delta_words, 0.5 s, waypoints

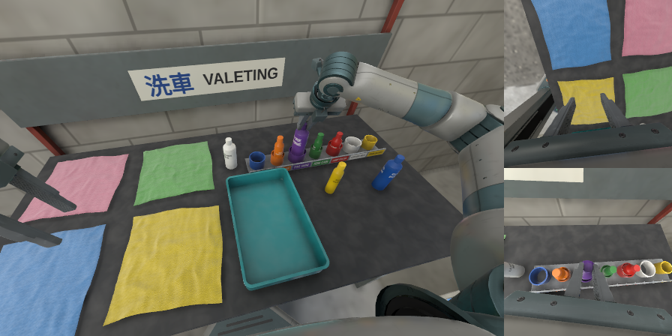R 181 403 558, -1 87 50, 100 0 3, 21. L -369 345 169, 14 99 3, -21 0 98, 61. Base. Head -12 48. Camera 573, 0 74 67, 100 0 0

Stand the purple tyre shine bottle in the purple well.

R down 13 close 6 L right 0 B500500500
